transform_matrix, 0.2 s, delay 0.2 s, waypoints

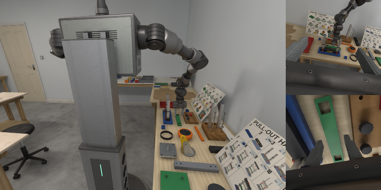R 403 -465 817, -1 0 -100, 0 -100 0, 48. L 469 72 1188, 0 -99 -16, -100 0 0, 110. Base. Camera -641 -292 1353, 94 13 -33, 13 -99 -2
right matrix: 1.000 -0.001 -0.009 0.403 -0.002 -1.000 -0.003 -0.465 -0.009 0.003 -1.000 0.817; gripper: 0.048
left matrix: -0.001 -1.000 0.003 0.469 -0.156 -0.003 -0.988 0.072 0.988 -0.002 -0.156 1.188; gripper: 0.110
base: 0.000 0.000 0.000

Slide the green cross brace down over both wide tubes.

right matrix: 1.000 0.000 -0.002 0.402 0.000 -1.000 0.000 -0.463 -0.002 0.000 -1.000 0.804
left matrix: 0.006 -1.000 0.002 0.468 -0.155 -0.003 -0.988 0.072 0.988 0.005 -0.155 1.188
base: -0.001 0.000 0.000
